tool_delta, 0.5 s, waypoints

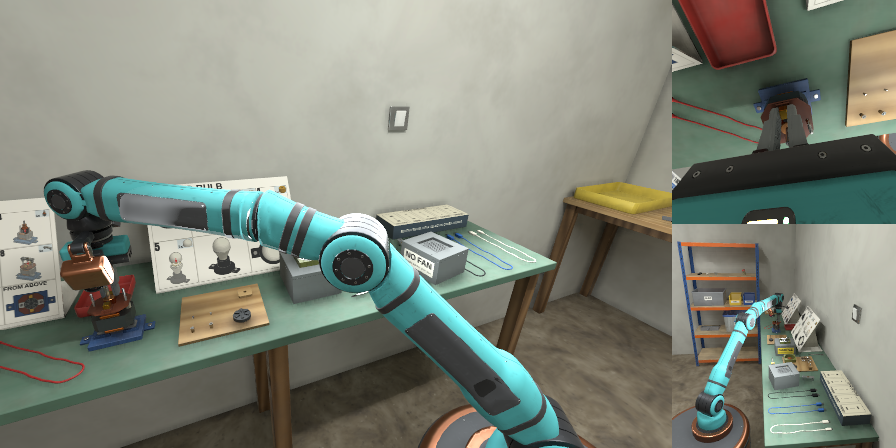R -497 417 583, 0 100 0, 92 0 40, 11. Camera 521, 1 39 92, 100 -2 0

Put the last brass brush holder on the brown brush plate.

R503501503500500500489
